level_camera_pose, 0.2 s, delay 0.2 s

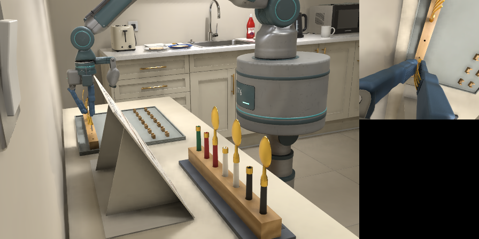R -322 331 1174, -2 100 -1, 95 3 30, 6. Base. Camera 444, -1 30 95, 100 4 0
R419583543498600499595503530006 B500500500

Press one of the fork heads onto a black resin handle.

R422581543498600499595502530000
